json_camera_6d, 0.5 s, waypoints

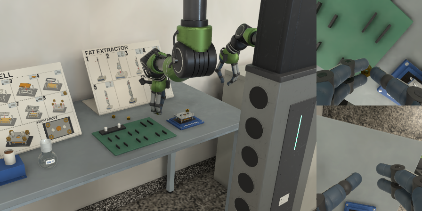R 314 -114 1620, -2 91 40, 80 25 -54, 20, tips 0 -19 146, 12 18 146, -12 18 146. L 2 18 1436, -3 92 40, 39 -36 85, 2, tips 0 10 145, 12 -9 147, -12 -9 146. Base. Camera 681, 2 -92 -40
{"right": {"position": [0.314, -0.114, 1.620], "rotation": [0.594, -0.313, 0.741, 0.805, 0.254, -0.537], "gripper": 0.020, "thumb": [0.000, -0.019, 0.146], "index": [0.012, 0.018, 0.146], "middle": [-0.012, 0.018, 0.146]}, "left": {"position": [0.002, 0.018, 1.436], "rotation": [-0.922, -0.181, 0.342, 0.386, -0.356, 0.851], "gripper": 0.002, "thumb": [0.000, 0.010, 0.145], "index": [0.012, -0.009, 0.147], "middle": [-0.012, -0.009, 0.146]}, "base": [0.000, 0.000, 0.000]}

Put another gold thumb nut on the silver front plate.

{"right": {"position": [0.313, -0.114, 1.620], "rotation": [0.594, -0.314, 0.741, 0.805, 0.254, -0.537], "gripper": 0.020, "thumb": [0.000, -0.019, 0.145], "index": [0.012, 0.019, 0.147], "middle": [-0.012, 0.019, 0.147]}, "left": {"position": [0.099, 0.018, 1.484], "rotation": [-0.975, -0.115, 0.191, 0.221, -0.389, 0.894], "gripper": 0.000, "thumb": [0.000, 0.003, 0.142], "index": [0.012, -0.002, 0.143], "middle": [-0.012, -0.004, 0.144]}, "base": [0.000, 0.000, -0.001]}
